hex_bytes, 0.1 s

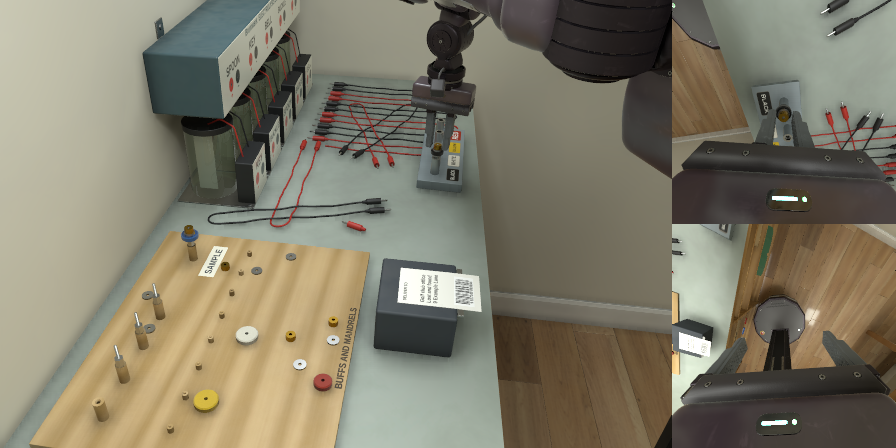R 462 313 857, 0 100 0, 95 0 30, 110. L 208 542 1054, 0 100 -1, -92 1 40, 22. Base. Camera 635, 1 58 82, 100 -1 0

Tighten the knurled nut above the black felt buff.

800800800800800800000801801805800800800CBC800800800
